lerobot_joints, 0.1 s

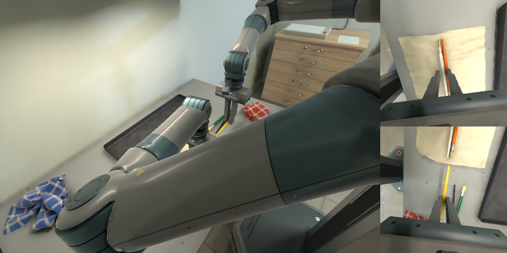R joints 81 21 -110 117 -108 74 10, 452 -40 852, 0 0 -100, 100 0 0, 13. L joints 59 46 -90 122 59 -83 -11, 446 204 808, 1 0 -100, 100 0 1, 24. Torso joints 775. Base. Camera 194 531 1378, 48 -56 -67, -79 -61 -5
{"right_j1.pos": 81.0, "right_j2.pos": 20.7, "right_j3.pos": -109.6, "right_j4.pos": 116.9, "right_j5.pos": -108.5, "right_j6.pos": 74.0, "right_j7.pos": 10.4, "right_grip.pos": 10, "left_j1.pos": 59.3, "left_j2.pos": 45.8, "left_j3.pos": -90.4, "left_j4.pos": 122.5, "left_j5.pos": 59.2, "left_j6.pos": -82.9, "left_j7.pos": -11.3, "left_grip.pos": 19, "t1.pos": 774.9, "forward.pos": 0.0, "left.pos": 0.0, "turn_left.pos": 0.0}

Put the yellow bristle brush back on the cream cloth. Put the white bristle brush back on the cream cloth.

{"right_j1.pos": 81.0, "right_j2.pos": 20.7, "right_j3.pos": -109.6, "right_j4.pos": 116.8, "right_j5.pos": -108.4, "right_j6.pos": 74.0, "right_j7.pos": 10.4, "right_grip.pos": 6, "left_j1.pos": 59.9, "left_j2.pos": 45.9, "left_j3.pos": -90.0, "left_j4.pos": 123.0, "left_j5.pos": 60.0, "left_j6.pos": -83.5, "left_j7.pos": -11.1, "left_grip.pos": 21, "t1.pos": 774.9, "forward.pos": 0.0, "left.pos": 0.0, "turn_left.pos": 0.0}
